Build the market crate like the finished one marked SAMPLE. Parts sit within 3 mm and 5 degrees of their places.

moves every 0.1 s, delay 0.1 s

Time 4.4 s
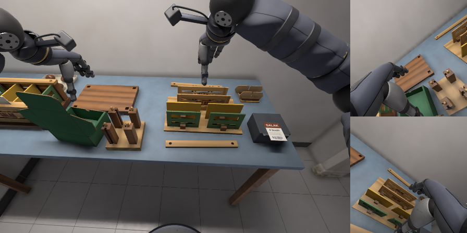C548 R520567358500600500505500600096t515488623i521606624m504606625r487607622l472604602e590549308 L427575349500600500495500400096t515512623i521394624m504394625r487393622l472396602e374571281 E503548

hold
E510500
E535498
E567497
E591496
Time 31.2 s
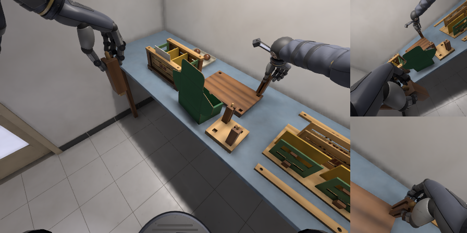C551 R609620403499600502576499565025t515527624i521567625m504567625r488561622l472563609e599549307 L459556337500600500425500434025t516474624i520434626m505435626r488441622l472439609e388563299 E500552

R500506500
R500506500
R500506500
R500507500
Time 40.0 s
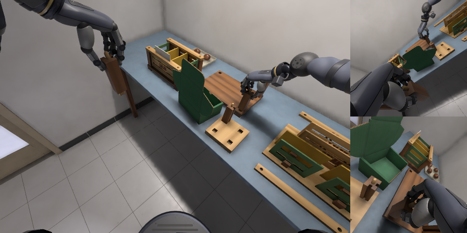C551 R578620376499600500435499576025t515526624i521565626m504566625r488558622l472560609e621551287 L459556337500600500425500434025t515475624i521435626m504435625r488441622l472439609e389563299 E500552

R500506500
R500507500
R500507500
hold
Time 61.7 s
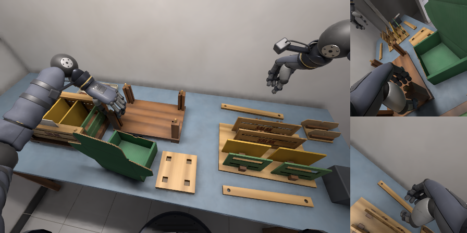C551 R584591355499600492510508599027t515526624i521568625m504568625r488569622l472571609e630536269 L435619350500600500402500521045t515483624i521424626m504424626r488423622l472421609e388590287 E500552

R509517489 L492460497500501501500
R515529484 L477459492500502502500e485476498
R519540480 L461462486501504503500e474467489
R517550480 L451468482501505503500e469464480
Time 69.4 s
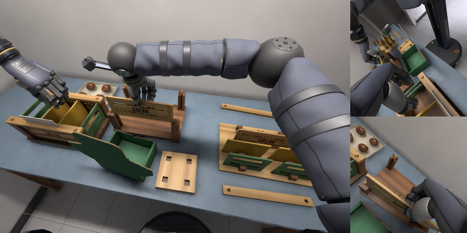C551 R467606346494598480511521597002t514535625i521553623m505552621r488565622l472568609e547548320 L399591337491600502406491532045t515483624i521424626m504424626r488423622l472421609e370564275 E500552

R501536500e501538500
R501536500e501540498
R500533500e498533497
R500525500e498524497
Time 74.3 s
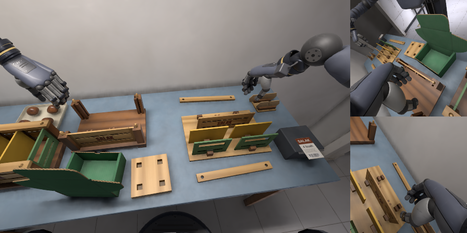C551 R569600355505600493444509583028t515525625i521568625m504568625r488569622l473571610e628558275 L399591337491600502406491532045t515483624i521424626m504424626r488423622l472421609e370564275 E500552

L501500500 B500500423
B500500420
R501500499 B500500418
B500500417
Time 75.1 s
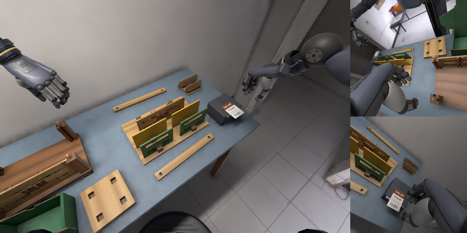C551 R569600355505600493444509583028t515525625i521568625m504568625r488569622l473571610e628558275 L399591337491600502406491532045t515483624i521424626m504424626r488423622l472421609e370565275 E500552

B500500422
B500500425
B500500428
B500500432
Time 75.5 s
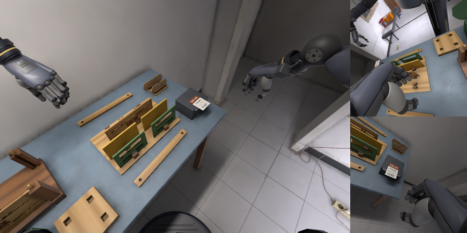C551 R569600355505600493444509583028t515525625i521568625m504568625r488569622l473571610e628558275 L399591337491600502406491532045t515483624i521424626m504424626r488423622l472421609e370565275 E500552

R499500500 B500500437
L499500499 B500500443
B500500449
R499499500 B500500455
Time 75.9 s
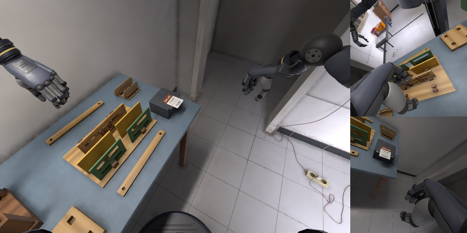C551 R569600355505600493444509583028t515525625i521568625m504568625r488569622l473571610e628558275 L399591337491600502406491532045t515483624i521424626m504424626r488423622l472421609e370565275 E500552

B500500462
B500500469
R499500500 L499500499 B500500476
B500500483
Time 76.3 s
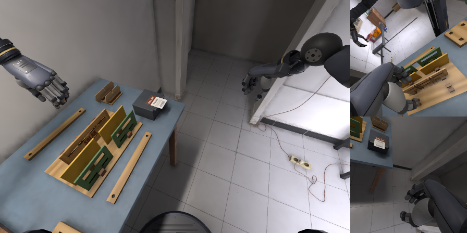C551 R569600355505600493445509583028t515525625i521568625m504568625r488569622l473571610e628558276 L399591337491600502406491532045t515483624i521424626m504424626r488423622l472421609e370565275 E500552

R498500500 L498500499 B500500491
hold
hold
L500500500
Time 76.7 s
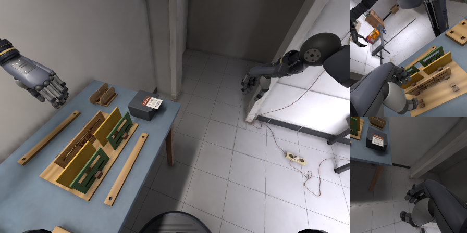C551 R568600355505600493445509583028t515525625i521568625m504568625r488569622l473571610e628558276 L398591337491600502406491532045t515483624i521424626m504424626r488423622l472421609e370564274 E500552

hold
hold
L505508496500502500500t500495501i500506500m500506500r500505500l500505500
L510518492500504500500
L515530488500505500500t500495500i500506500m500506500r500505500l500505500
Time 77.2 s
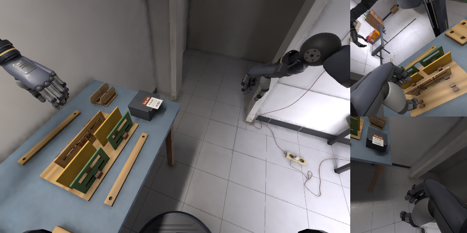C551 R568600355505600493444509583028t515525625i521568625m504568625r488569622l473571610e628558276 L400593336491600503406491534039t515481625i521427626m504427626r488426622l472424609e369566273 E500552

L519540486500507500500t500498499i500502499m500501499r500504500l500504500
L519550486500507500500t500493498i500504499m500502499
L516555489500505499500t500497500i500501500
L509553494t500498500i500501500
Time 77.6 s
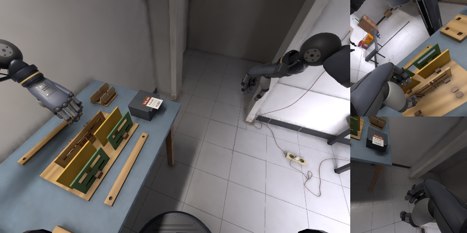C551 R568600355505600493444509583028t515525625i521568625m504568625r488569622l473571610e628558276 L408612330491600503410491542029t515474624i521432625m504431625r488431622l472429609e369572269 E500552

L503546498t501495500i500503500m500502500
L500534499t500501500i500499500m500499500
L499522499i500499500m500500501e501504500
L500510500e500499500
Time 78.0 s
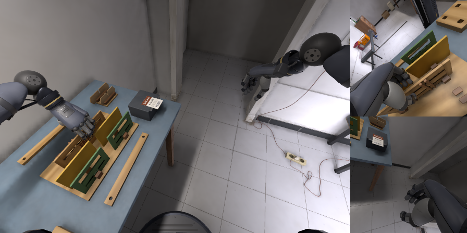C551 R568600355505600493444509583028t515525625i521568625m504568625r488569622l473571610e628558276 L409630329492600503410491543026t515473624i521432625m504431625r488431622l472429609e370576268 E500552

hold
hold
hold
Lt500495500i501502500m500503500r500503500l500504500
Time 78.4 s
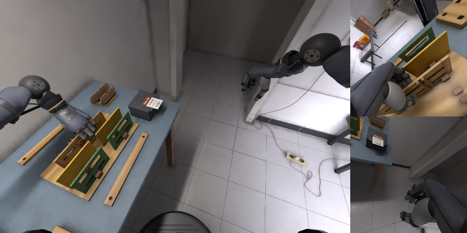C551 R568600355505600493444509583028t515525625i521568625m504568625r488569622l473571610e628558276 L409632329492600503410491543028t515475624i521432625m504432626r488431622l472429609e369576268 E500552

Lt499498501m500504499
Lt499498501i501503500m500505499r500503500
Lt500497501m500505499
Lt501495500i500502500m500504499
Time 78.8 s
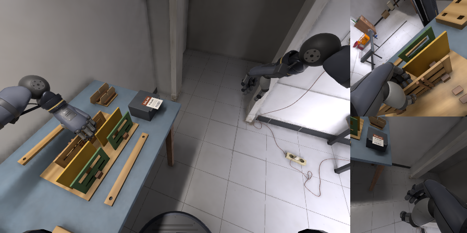C551 R568600355505600493445509583028t515525625i521568625m504568625r488569622l473571610e628558276 L409632329492600503410491543021t514472625i522435625m504437625r488434622l472433609e369576268 E500552

Lt501494500i500502500m500504499
Lt501494499i500502500m500504498
Lt501494500i500503500m500504499
Lt501494499i500503500m500504499
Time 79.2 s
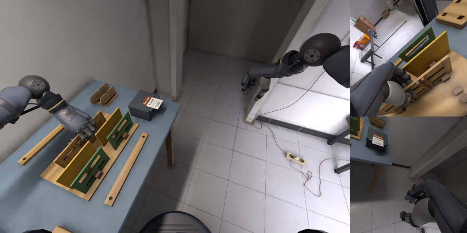C551 R568600355505600493445509583028t515525625i521568625m504568625r488569622l473571610e628558276 L409632329492600503410491543010t516464625i522437625m504442623r488435622l472433609e369576268 E500552

Li500503499m500503499
Lt500498500i500504499m501504499
Lt500496499i500504499
Lt500494499m501504499
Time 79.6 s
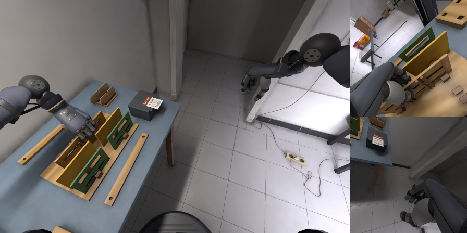C551 R568600355505600493445509583028t515525625i521568625m504568625r488569622l473571610e628558276 L409632329492600503410491543004t516462625i522442624m504445623r488435622l472433609e369576268 E500552

Lt499492498i499503500m500505498
hold
Lt498495498i499503499
Lt498496498i500505498
L500499500
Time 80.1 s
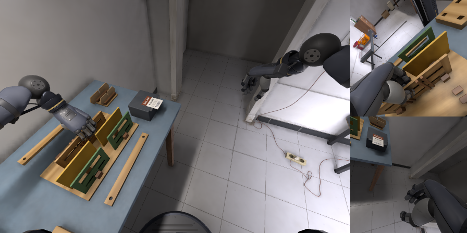C551 R568600355505600493445509583028t515525625i521568625m504568625r488569622l473571610e628558276 L409632329492600503410491543002t515462625i521444624m504446623r488435622l472433609e369576268 E500552

L500492500
L500481499
L500470499
L500461500
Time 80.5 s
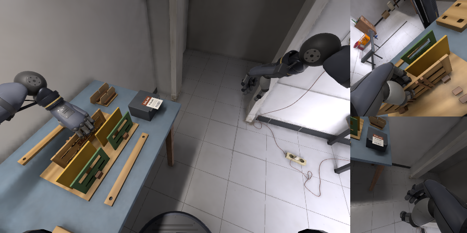C551 R568600355505600493445509583028t515525625i521568625m504568625r488569622l473571610e628558276 L409624329492600504410491543002t515463625i521445624m504446623r488435622l472433609e369574268 E500552

L498452501500494500500
L498446502500487500500
L496448503500479500500
L494454504500473500500
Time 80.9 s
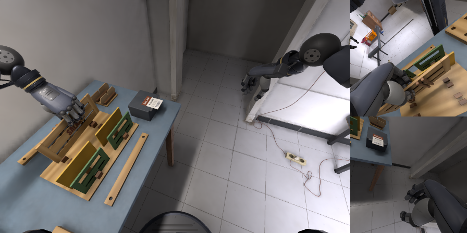C551 R568600355505600493445509583028t515525625i521568625m504568625r488569622l473571610e628558276 L408603330491600502404491526002t515463625i521445624m504447623r488435622l472433609e367567266 E500552

L494462505500470500500
L494467506500470500500
L494471505500470500500
L493473505500470500500
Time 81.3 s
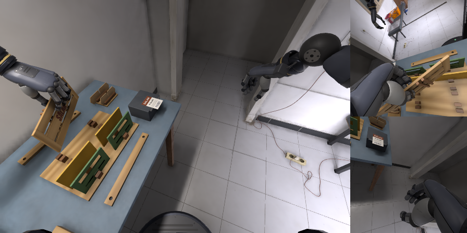C551 R568600355505600493445509583028t515525625i521568625m504568625r488569622l473571610e628558276 L405588332491600498402491482002t515463625i521445624m504447623r488435622l472433609e364562261 E500552

L494475505500470500500
L494477505500470500500
L494478505500470500500
L493478505500470500500
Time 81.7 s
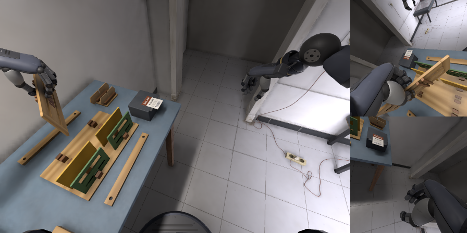C551 R568600355505600493445509583028t515525625i521568625m504568625r488569622l473571610e628558276 L402577334493600494420491440002t515463625i521445624m504447623r488435622l472433609e362558257 E500552

L494479504500470500500
L494480504500470500500
L494482504501473500500
L495484504501477500500
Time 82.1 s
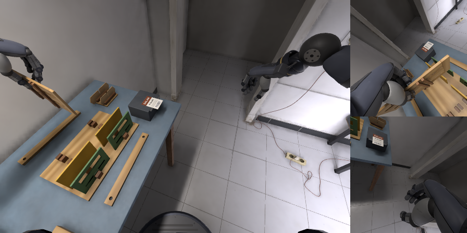C551 R568600355505600493445509583028t515525625i521568625m504568625r488569622l473571610e628558276 L400569336496600492453491412002t515463625i521445624m504447623r488435622l472433609e362556255 E500552

L497488503500482500500
L498492502500488500500
Le499496500
L500499500500499500500
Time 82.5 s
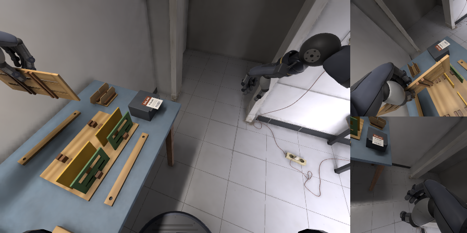C551 R568600355505600493445509583028t515525625i521568625m504568625r488569622l473571610e628558276 L399565337497600492470492405002t515463625i521445624m504447622r488435622l472433609e362555256 E500552

hold
hold
hold
B498500505
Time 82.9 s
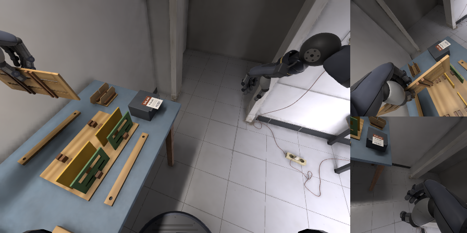C551 R568600355505600493445509583028t515525625i521568625m504568625r488569622l473571610e628558276 L399565337498600492470492405002t515463625i521445624m504447622r488435622l472433609e362555256 E500552

B494500516
B489500530
R498499498 L497499497 B485499543
L497499496 B482499553
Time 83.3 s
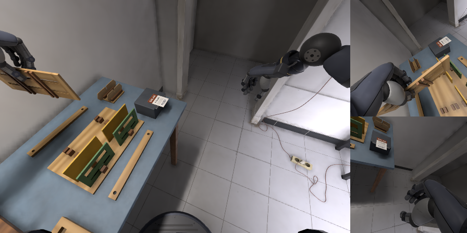C551 R568600355505600493445509583028t515525625i521568625m504568625r488569622l473571610e628558276 L398565337497600492470491405002t515463625i521445624m504447622r488435622l472433609e362555256 E500552

R498499499 L498499497500499500500 B479499561
R499499500 B476499567
B474498573
B473498576
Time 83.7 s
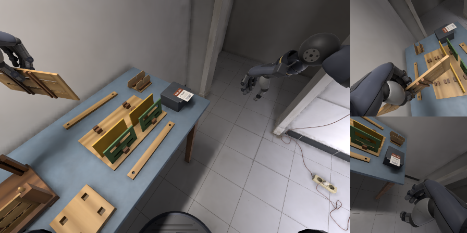C551 R568600355505600493445509583028t515525625i521568625m504568625r488569622l473571610e628558276 L398565337497600491471491405002t515463625i521445624m504447622r488435622l472433609e362554256 E500552

B473498575
B473498573
B475498570
B477499563
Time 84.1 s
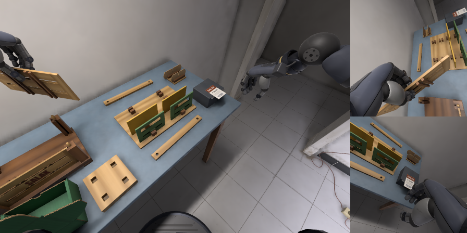C551 R568600355505600493445509583028t515525625i521568625m504568625r488569622l473571610e628558276 L398565337498600492471491405002t515463625i521445624m504447622r488435622l472433609e362554256 E500552

B480499554
L501500501 B484499545
B488499535
R502501501 L501500502 B492499522
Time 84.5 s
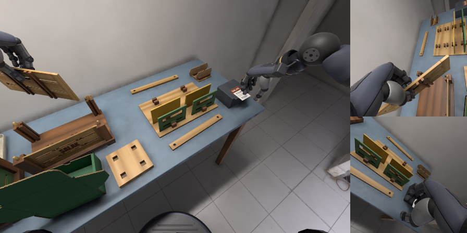C551 R568600355505600493445509583028t515525625i521568625m504568625r488569622l473571610e628558277 L398565337498600492471492405002t515463625i521445624m504447622r488435622l472433609e362555256 E500552

L502500502 B497500509
R503501500
L502500502
hold
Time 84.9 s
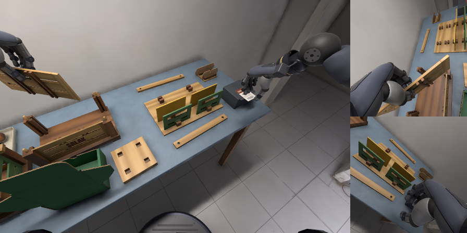C551 R568600355505600493445509583028t515525625i521568625m504568625r488569622l473571610e628558276 L399565337497600492471491405002t515463625i521445624m504447622r488435622l472433609e362555256 E500552

R499499499
hold
hold
hold
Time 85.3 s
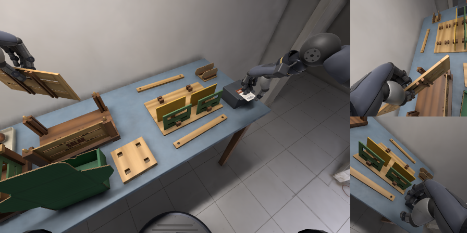C551 R568600355505600493445509583028t515525625i521568625m504568625r488569622l473571610e628558276 L399565337497600492471491405002t515463625i521445624m504447622r488435622l472433609e362555256 E500552

L497503505500496500500
L493507510499491500500
L489512516498484500500
L485517522497479500500
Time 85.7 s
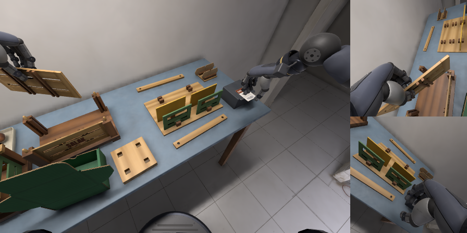C551 R568600355505600493444509583028t515525625i521568625m504568625r488569622l473571610e628558276 L396568341499599490484490402002t515463625i521445624m504447622r488435622l472433609e363556259 E500552

L483521526497476500500
L481525529497473500500
L480530529497472500500
L480535528497473500500
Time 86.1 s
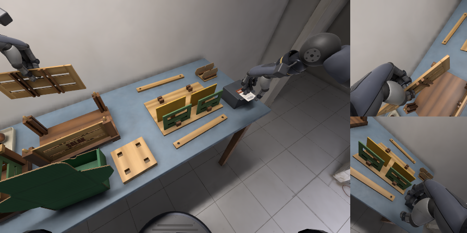C551 R568600355505600493445509583028t515525625i521568625m504568625r488569622l473571610e628558276 L388579353504599485523485404002t515463625i521445624m504447622r488435622l472433609e366559267 E500552

L484537521497479500500
L490536514498487500500
L495528506500494500500
L499518501501498500500
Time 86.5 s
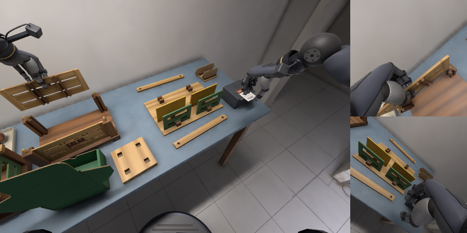C551 R568600355505600493445509583028t515525625i521568625m504568625r488569622l473571610e628558276 L383594359509598483543481412002t515463625i521445624m504447622r488435622l472433609e368564271 E500552

L500508499
hold
hold
hold
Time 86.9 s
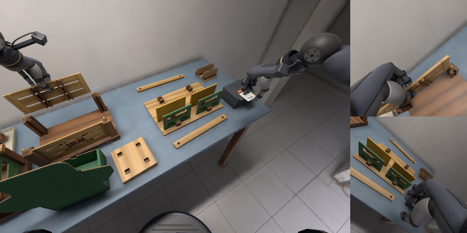C551 R568600355505600493445509583028t515525625i521568625m504568625r488569622l473571610e628558276 L383596359509598484543482412002t515463625i521445624m504447622r488435622l472433609e368564270 E500552

hold
hold
L501499500
hold
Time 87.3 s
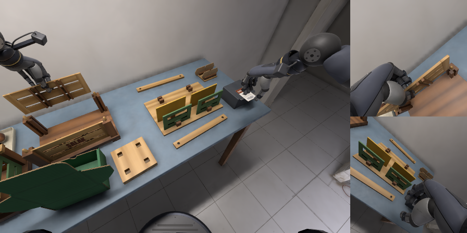C551 R568600355505600493445509583028t515525625i521568625m504568625r488569622l473571610e628558276 L383596359509598484543482412002t515463625i521445624m504447622r488435622l472433609e368564270 E500552

hold
L500499500
hold
L500500500
L500504500499500500500
L500509500498500499500
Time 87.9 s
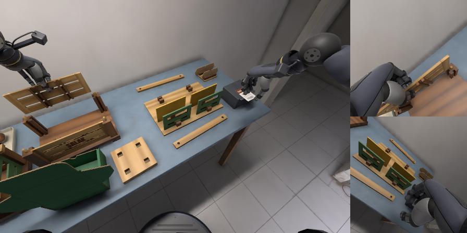C551 R568600355505600493444509583028t515525625i521568625m504568625r488569622l473571610e628558276 L383596360509598484543482412002t515463625i521445624m504447622r488435622l472433609e368564270 E500552

L499510500498500499500
L499509500498500499500
L500506500
hold
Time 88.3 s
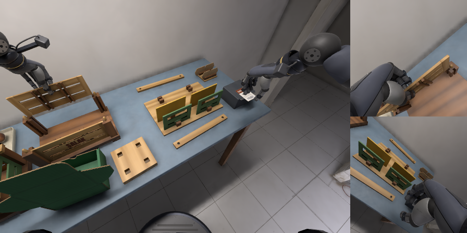C551 R568600355505600493444509583028t515525625i521568625m504568625r488569622l473571610e628558276 L383600359510598481543478412002t515463625i521445624m504447622r488435622l472433609e368565271 E500552

L500502499
L500503499
L500504500
L500505500
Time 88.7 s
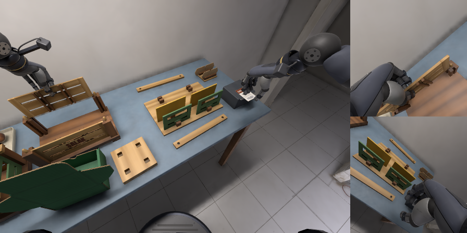C551 R568600355505600493445509583028t515525625i521568625m504568625r488569622l473571610e628558276 L383601359510598481543478412002t515463625i521445624m504447622r488435622l472433609e368566271 E500552

L500504500
hold
hold
L500510500
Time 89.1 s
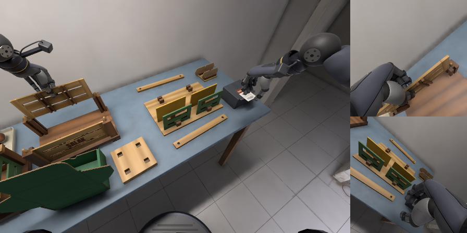C551 R568600355505600493445509583028t515525625i521568625m504568625r488569622l473571610e628558276 L383603359510598481543478412002t515463625i521445624m504447622r488435622l472433609e368566270 E500552

L500521500e499502497
L500531500
L500535500
L500536499
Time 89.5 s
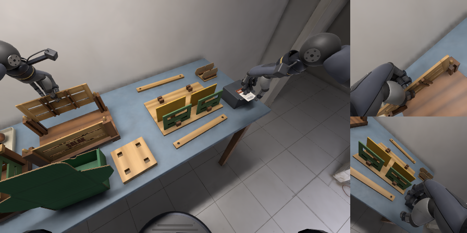C551 R568600355505600493445509583028t515525625i521568625m504568625r488569622l473571610e628558276 L383613360510598481543478412002t515463625i521445624m504447622r488435622l472433609e368569269 E500552

L500532500
L500524500
L500516500
L500508499500500500500
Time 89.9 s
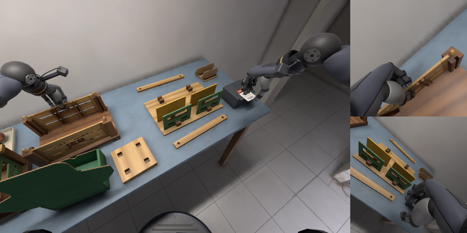C551 R568600355505600493445509583028t515525625i521568625m504568625r488569622l473571610e628558276 L383626359510598481543478412002t515463625i521445624m504447622r488435622l472433609e369572269 E500552

hold
hold
L500500500t499499500i500501500m500502499
L500498500t500499500i500501500m500501500
L500490500t500501500i500498500m500498500r500498500l500498500
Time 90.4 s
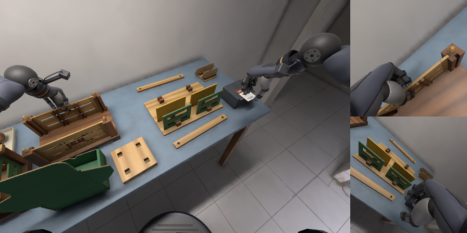C551 R568600355505600493445509583028t515525625i521568625m504568625r488569622l473571610e628558276 L383627359510598481543478412003t515464625i521445624m504447622r488435622l472433609e369572269 E500552

L500478501t500502500i500497500m500497500r500497500l500497500
L501465501t500504500i500496500m500496500r500495500l500495500
L504458500t500509499i500491500m500491501r500492500l500492500
L518455499t500509499i500491501m500490502r500494500l500495500
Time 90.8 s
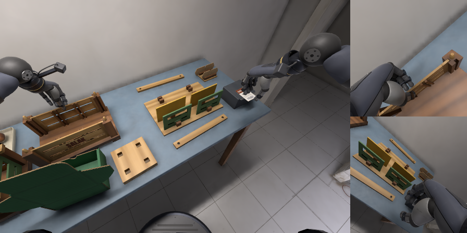C551 R568600355505600493445509583028t515525625i521568625m504568625r488569622l473571610e628558276 L383616360510598481543478412010t515467625i521442624m504443623r488430622l472429609e368569269 E500552

L535457499501500501500i500493501m500492502r500499500l500499500e504490513
L550467500m500495501r500504500l500504500
L558478500501500501500i500498501m500497501r500505500
L562488500502500501500
